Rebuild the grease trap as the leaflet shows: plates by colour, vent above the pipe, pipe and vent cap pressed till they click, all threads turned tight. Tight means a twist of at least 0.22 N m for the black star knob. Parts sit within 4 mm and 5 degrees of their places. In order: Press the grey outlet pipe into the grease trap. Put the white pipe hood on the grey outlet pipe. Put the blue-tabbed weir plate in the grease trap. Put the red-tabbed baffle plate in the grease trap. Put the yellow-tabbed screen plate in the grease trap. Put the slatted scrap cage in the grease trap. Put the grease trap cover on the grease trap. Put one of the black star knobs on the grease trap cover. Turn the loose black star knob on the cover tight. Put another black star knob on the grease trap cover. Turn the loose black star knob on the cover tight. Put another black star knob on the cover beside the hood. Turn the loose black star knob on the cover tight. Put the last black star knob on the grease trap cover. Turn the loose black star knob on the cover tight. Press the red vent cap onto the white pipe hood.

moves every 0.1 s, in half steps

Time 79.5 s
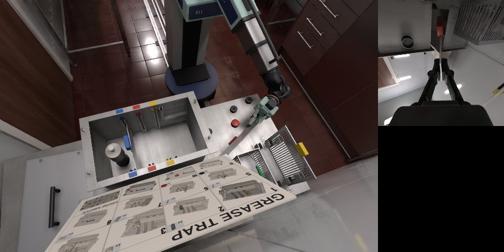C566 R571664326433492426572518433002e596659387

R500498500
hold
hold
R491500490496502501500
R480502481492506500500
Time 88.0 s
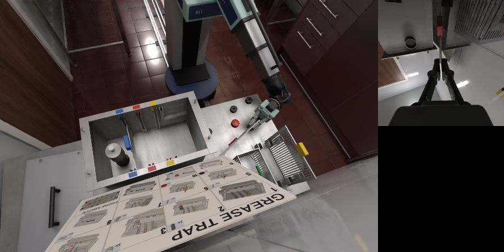C566 R571665325429485431568510428002e599663384

hold
hold
R502494506493500496500
R505488511485498490500
R509480518474498482500
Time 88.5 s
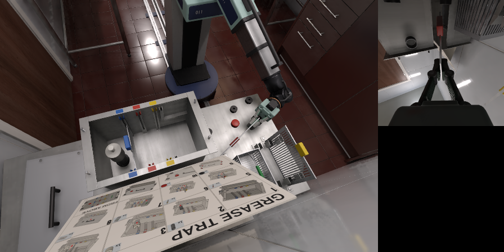C566 R572664326429485431569504428002e599662384

R510474522469498478500
R510472522465498472500
R510472522465496471500
R510474522465496471500
R510474520467496470500
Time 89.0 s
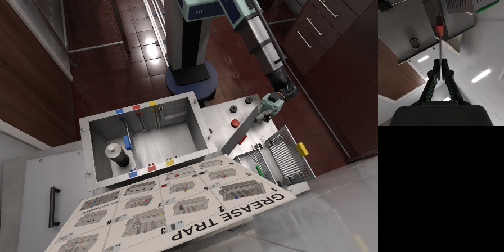C566 R574659331427484434568474431002e602658387

R508474521467496470500
R507474519468496468500
R507476517468496468500
R506478515469496465500
R506478515471496464500
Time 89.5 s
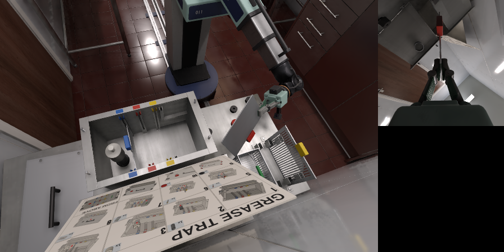C566 R575653335425488435558440445002e604652390

R506478513471494464500
R505478511473494464500
R505480509473494464500
R504480507475494463500
R504482507475494463500
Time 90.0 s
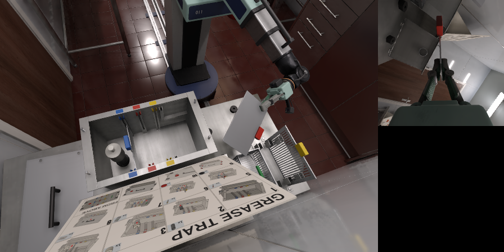C566 R577649337425496434541419459002e604644394

R504482505476494461500
R505482505476494461500
R505482503478494460500
R504484501480494460500
R504484499480494460500
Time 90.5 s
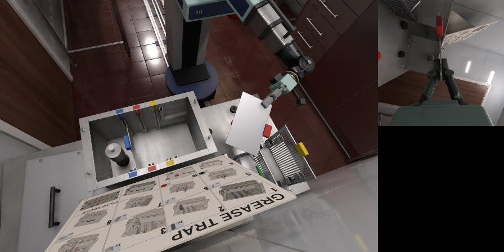C566 R578645338429509430512404476002e603635397

R503484497482492457500
R505486496482492457500
R505484496484492459500
R505486495486492458500
R504486493486492458500
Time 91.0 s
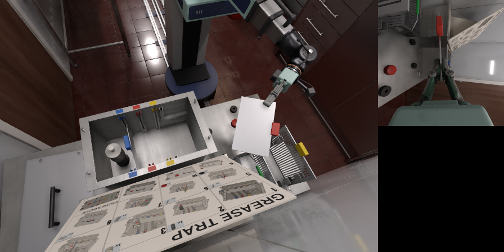C566 R579643337438521425484402486002e599626399

R506488490487492456500
R506488490487492456500
R507488490490492457500
R507490490490492457500
R507490488490492457500
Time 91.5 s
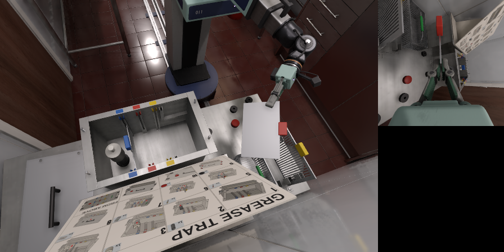C566 R580640335453535419450414492002e593618401

R506492486492492457500
R506492486492490457500
R508492483494490456500
R508494483496490455500
R507496481496490455500
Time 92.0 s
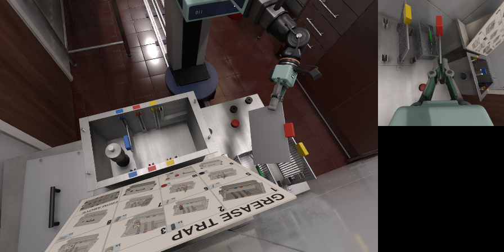C566 R582639331473545415425435490002e585612401

R507498481496490455500
R507500479496488455500
R506504477498488455500
R506508477498488457500
R505516474500486456500
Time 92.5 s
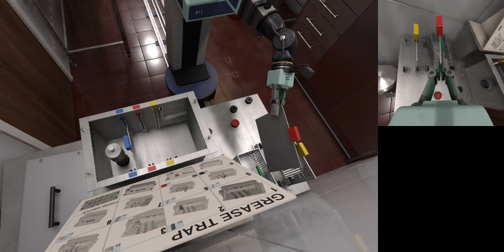C566 R583640326496549413409463483002e575610399

R504524472500486456500
R504532472499486461500
R503536472499488467500
R501540475496490472500
R499542475497490476500
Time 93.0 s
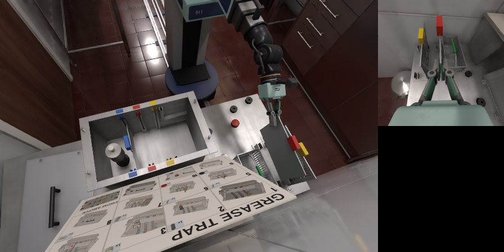C566 R584648320518547414404489474002e566617393

R500542477498492480500
R500542477499492484500
R500542479499494488500
R499538484498496492500
R501530487498498494500
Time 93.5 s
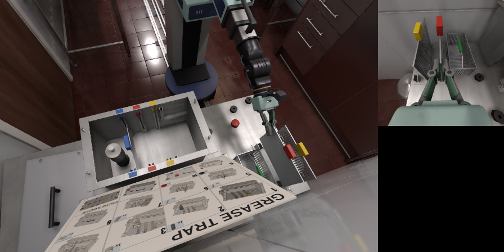C566 R584657315527544415405498469002e562626388

R500520492
R501510496
hold
hold
hold
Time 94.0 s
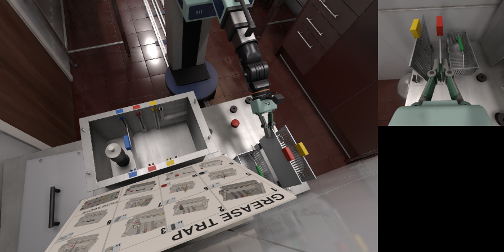C566 R584659315528544415405499469002e561628387

R500510500499500498500
R500520500
R500530500
R500532500
R500534500
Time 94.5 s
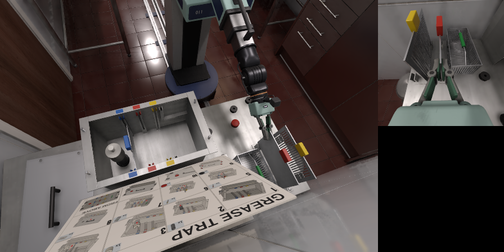C566 R584664315528544415405500469002e561632386

R501534502
R501530502
R500522500
R500516500
R500510500
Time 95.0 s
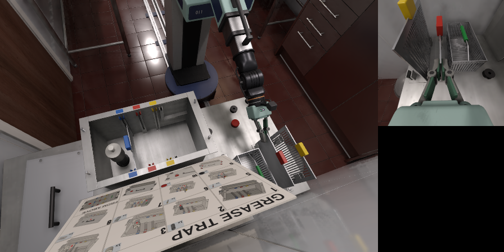C566 R584670315528544415405500469002e561637386

hold
hold
hold
R500500500500500500518
hold
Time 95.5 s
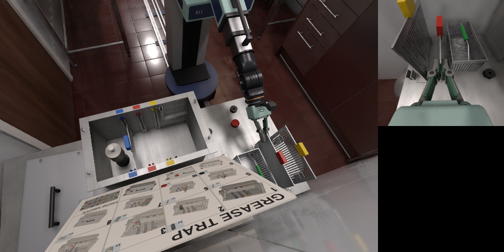C566 R584670315528544414405500469002e561638386

hold
hold
hold
hold
hold
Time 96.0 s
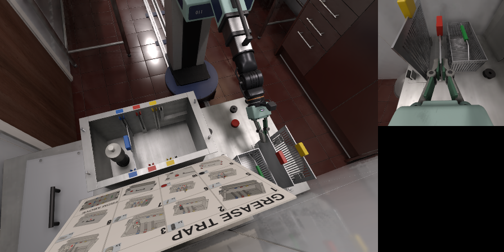C566 R584670315528543414405500469012e561638386

hold
hold
hold
R499498502
R494488516
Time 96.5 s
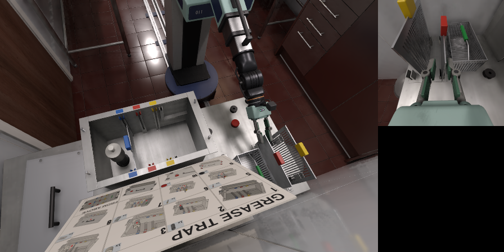C566 R584670315528544414405500469024e561638386

R490472530502500499500
R490448532507500502500
R495430518514500504500
R507422479525500507500
R519422443532500512508
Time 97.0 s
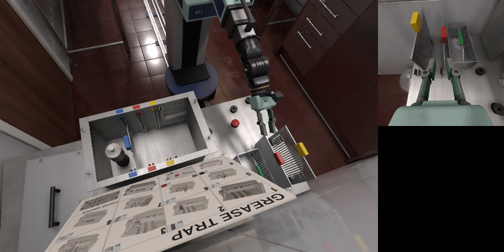C566 R584657317527553419405500469024e560625388

R527422418537500512500
R527426413535500513500
R523438427530500510500
R518454447523500506500
R512472468514500504500
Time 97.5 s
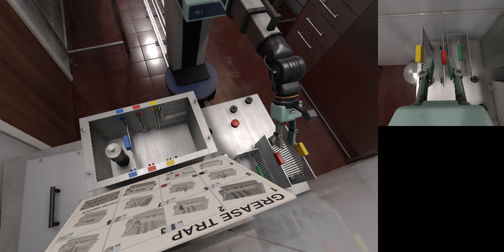C566 R588644302522571433405500469032e568604364

R506486484507500502500
hold
hold
hold
R492514492501500496500
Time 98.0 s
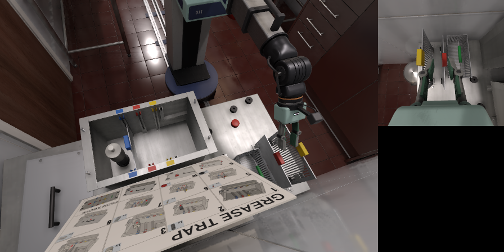C566 R589643300521573435405500469032e570601361

R485528485502500493500
R486544481502500493500
R495552483
R502556485501498498500
R504556486
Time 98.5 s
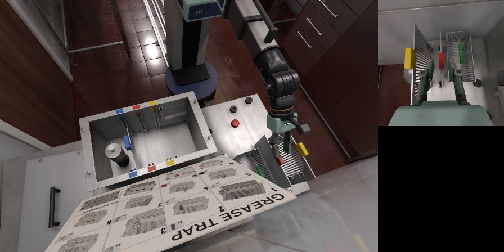C566 R588653297524573436405504468032e567609357

R505552488
R506544490
R504532493
R503520495
hold
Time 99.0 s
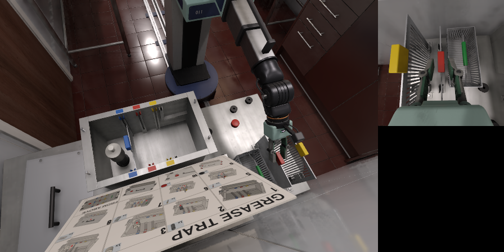C566 R589661295525573437405504468032e568616355

hold
R500500500500500500468
hold
hold
hold
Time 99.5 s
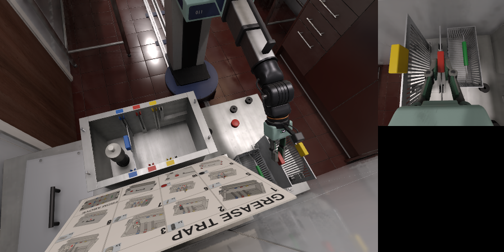C566 R589661295525573437405505468014e568617355

hold
hold
hold
hold
R498478499
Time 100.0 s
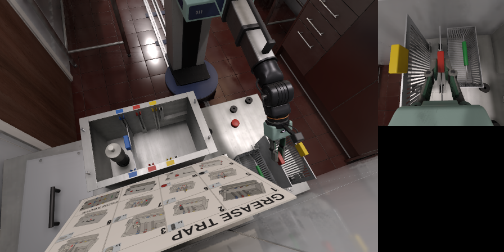C566 R589661295525573437405505468013e568617355

R498452499
R498426501
R498412501
R498406501
R495404504498498499500
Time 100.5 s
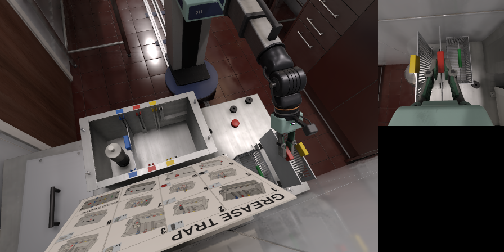C566 R588646295525574437405504468013e567604355

R476406509498490499500
R451410516500478500500
R425414523500466500500
R409416530500460500500
R401416532498456501500
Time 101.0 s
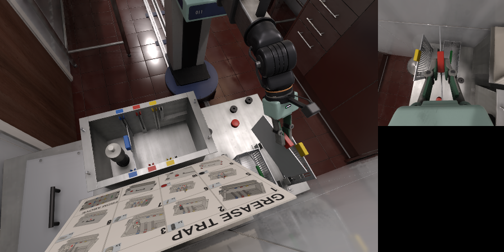C566 R577627298535574442412504452013e553588356

R397416533498454501500
R397418533498452501500
R395420534498454501500
R391424533498460501500
R386432530498468501500
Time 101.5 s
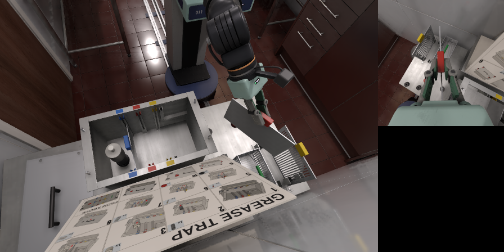C566 R552608306553573457435503424013e525573355

R376450525
R371468520500494500500
R365490513500510500500
R363504508498524501500
R362514504499534502500
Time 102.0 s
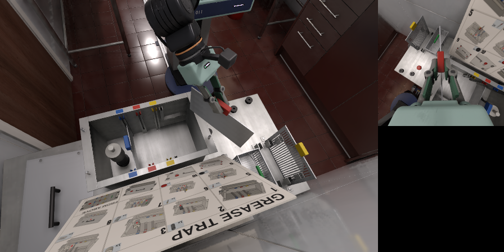C566 R523603310552573455433502426013e501568358

R361518502499540502500
R360516498501542502500
R360512496501542502500
R360506492499542502500
R362502489499542502500
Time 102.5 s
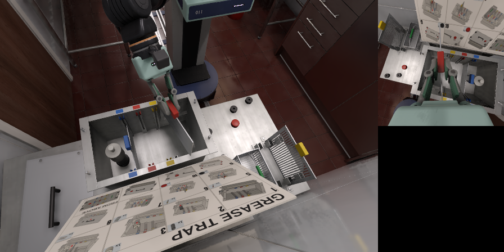C566 R493606309535573442414501449013e483570364

R370502489499540502500
R383508491501536502500
R419522494500524500500
R453532497500514500500
R483530499
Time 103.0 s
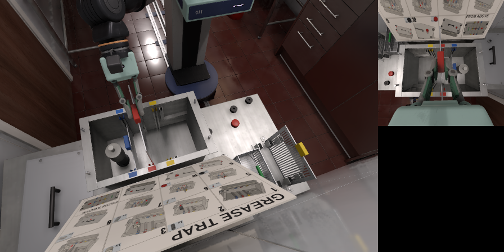C566 R473610307523573436405501467013e471573366

R494518500
R498508501
hold
hold
hold
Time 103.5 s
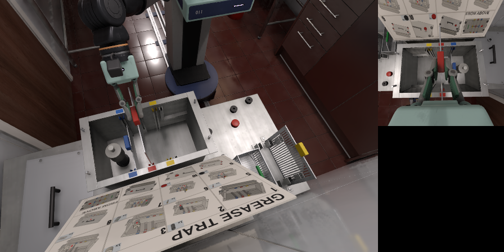C566 R473612307522573436405500468013e471575366

R500506500
R501514502
R501520502
R501522502
R500516500
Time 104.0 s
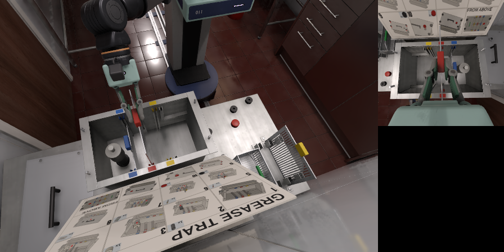C566 R473615307522573436405500468013e471578366

hold
hold
hold
R500522500
R500546500
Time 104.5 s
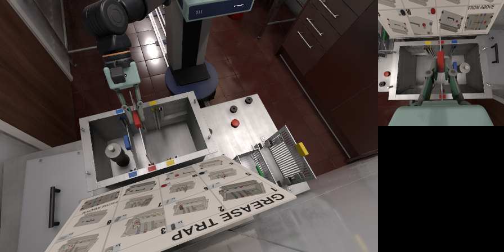C566 R473617307522573436405500468013e471579366

R500572500
R500584500
R501592502500500500500
R501594502
R501592502
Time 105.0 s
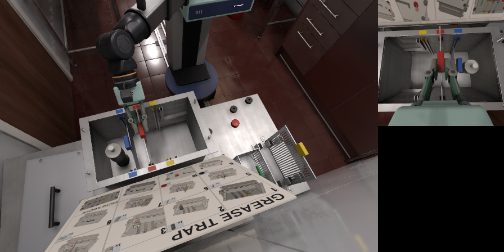C566 R473637307522573435405500468013e471595366

R500588500
R500572500
R500554500
R501534502
R501520502
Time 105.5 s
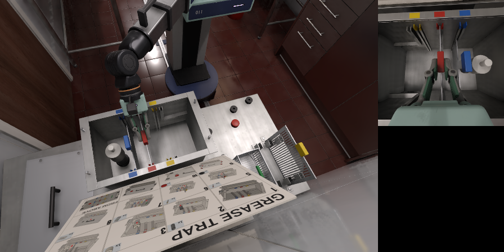C566 R473650307522573435405500468013e471608366

hold
R500504500500500500519
hold
hold
hold
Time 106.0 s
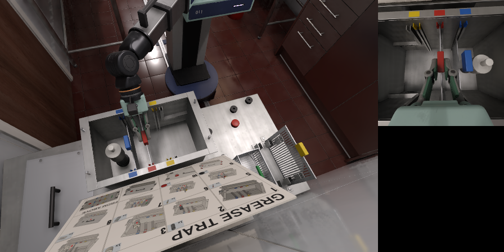C566 R473651307522573435405500468013e471608366

hold
hold
hold
hold
hold
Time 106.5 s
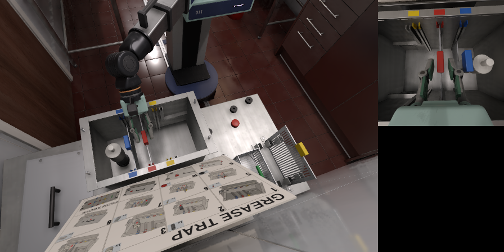C566 R473651307522573435405500468033e471609366

hold
R498476507
R499452513
R516426518502500501500
R541416522507500502500
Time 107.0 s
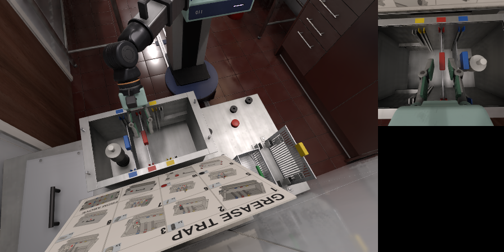C566 R473644309522573436405500468032e472603368

R579434515514500504500
R610460508518498505500
R630482503521498507500
R635488501520498505500
R637490501518496505500
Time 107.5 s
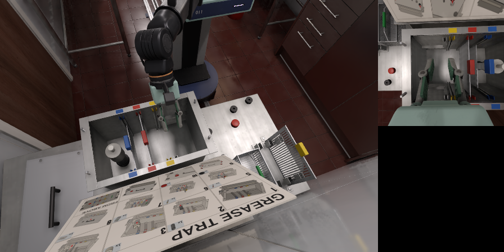C566 R499635311519583447406500467032e492591366

R639492500514494504500
R639492498509494502500
R639494500504492501500
R639494498498490499500
R639494498491488498500
